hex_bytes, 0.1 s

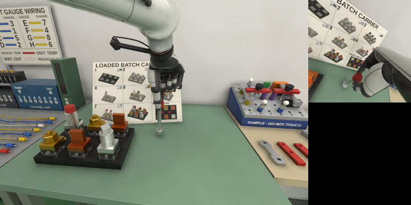R 19 211 491, 0 100 0, 26 0 96, 12, tips 22 42 176, 22 89 178, 9 63 90, -14 59 81, -31 59 73. Base. Camera 1180, 0 40 92, 100 1 0

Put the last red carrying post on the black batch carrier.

8657767148027EE7D5FFF8008008008008008008018107F2800800800800800800800800800
